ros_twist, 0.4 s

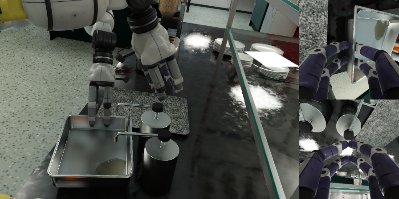R 937 138 1194, 35 23 -91, -54 84 0, 0, tips 29 -14 234, 29 9 234, -29 11 233, -29 -12 233. L 687 156 972, 18 -56 -81, 25 -77 59, 1, tips 29 13 233, 29 -13 233, -29 -13 233, -29 13 233. Camera 1007 -610 1606, -14 84 -53, 97 23 11

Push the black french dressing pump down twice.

right_twist: {linear: {x: 0.000, y: 0.000, z: 0.000}, angular: {x: 0.00, y: 0.00, z: 0.00}}
right_gripper: {position: 0.000}
right_thumb: {thumb_x: 0.000, thumb_y: 0.000, thumb_z: 0.000}
right_index: {index_x: 0.000, index_y: 0.000, index_z: 0.000}
right_middle: {middle_x: 0.000, middle_y: -0.001, middle_z: 0.002}
right_ring: {ring_x: 0.000, ring_y: 0.000, ring_z: 0.002}
left_twist: {linear: {x: 0.000, y: 0.000, z: 0.000}, angular: {x: 0.00, y: 0.00, z: 0.00}}
left_gripper: {position: 0.000}
left_thumb: {thumb_x: 0.000, thumb_y: 0.000, thumb_z: 0.000}
left_index: {index_x: 0.000, index_y: 0.000, index_z: 0.000}
left_middle: {middle_x: 0.000, middle_y: 0.000, middle_z: 0.000}
left_ring: {ring_x: 0.000, ring_y: 0.000, ring_z: 0.000}
